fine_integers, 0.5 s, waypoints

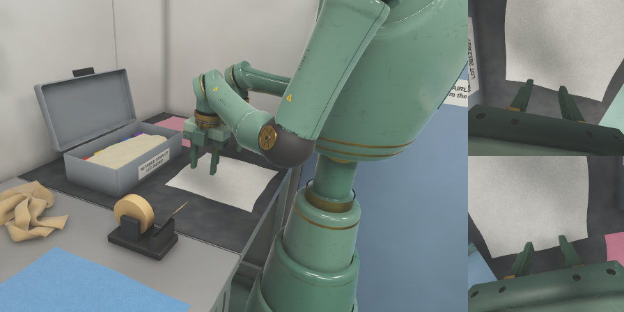R 309 -97 69, 4 0 -100, 99 -9 4, 46. L 328 78 69, 4 -1 -100, -99 10 -5, 46. Base. Camera 57 779 455, 24 -88 -42, -95 -30 9
30858,-9656,6866,23008,20955,496,4593,32791,7779,6896,-20894,23103,-589,4590,0,0,0

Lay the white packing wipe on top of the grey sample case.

28788,-10303,2610,23234,21131,39,4893,30732,7220,2617,-21049,23366,-97,4890,-2,-2,2
